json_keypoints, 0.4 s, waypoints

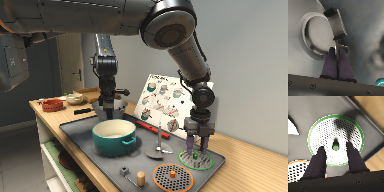R 615 -186 45, 0 0 -100, 92 -38 0, 42. L 392 206 82, 13 43 -89, -25 -86 -45, 7. Base. Camera 203 -573 381, 43 87 -24, 90 -44 2
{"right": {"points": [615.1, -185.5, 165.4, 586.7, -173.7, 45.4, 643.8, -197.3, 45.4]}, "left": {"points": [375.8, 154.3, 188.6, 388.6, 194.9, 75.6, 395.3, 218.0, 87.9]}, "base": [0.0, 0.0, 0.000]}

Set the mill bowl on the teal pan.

{"right": {"points": [615.5, -185.4, 165.7, 587.2, -173.6, 45.6, 644.3, -197.2, 45.7]}, "left": {"points": [412.0, 112.8, 260.8, 403.2, 158.3, 149.6, 399.5, 176.0, 159.0]}}
